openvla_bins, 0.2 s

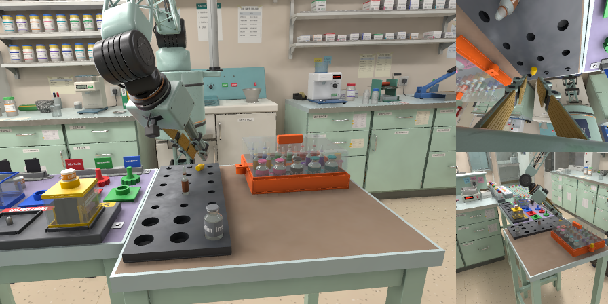R -89 -2 808, 31 52 79, -91 -8 41, 30. Base. Camera 306, -3 -96 -29

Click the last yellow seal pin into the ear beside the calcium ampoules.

128 129 128 133 132 130 43 128 128 128
